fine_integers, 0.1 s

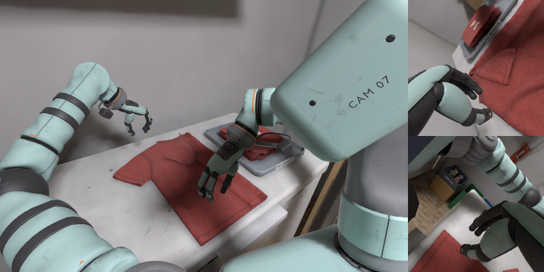R 331 81 121, -2 7 -100, -32 94 8, 25, tips 13 21 104, 18 58 105, 4 59 105. L 639 228 122, 12 4 -99, -32 95 0, 27, tips 13 -20 104, 18 -59 105, 3 -60 105. Base. Camera 50 217 447, 81 -29 -51, -31 -95 5
33105,8112,12131,5115,-30851,-1202,2482,1257,2095,10430,1765,5768,10527,373,5905,10523,63915,22787,12184,-4957,29706,255,2710,1283,-2003,10445,1761,-5915,10512,322,-6030,10496,0,0,0

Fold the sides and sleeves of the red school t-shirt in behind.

32693,8909,11341,5015,-30837,-1020,2165,1254,2132,10432,1766,5669,10515,373,5784,10523,62239,24171,11332,-4998,29987,152,2222,1331,-2431,10347,1760,-5662,10464,324,-5753,10447,-4,-8,0
